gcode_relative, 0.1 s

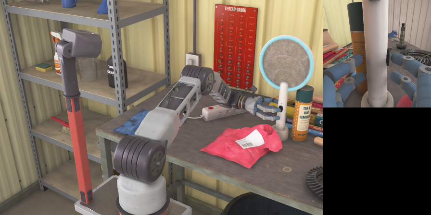R 984 -177 125, 2 -100 0, -100 -2 0, 47, tips 18 -32 146, 18 31 146, -18 31 146, -18 -31 146. Base. Camera -526 -672 892, 72 54 -44, 58 -81 -3

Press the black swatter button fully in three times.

G91 G1 X0.0 Y0.0 Z0.0 A0.0 B0.0 C0.0 S49.4
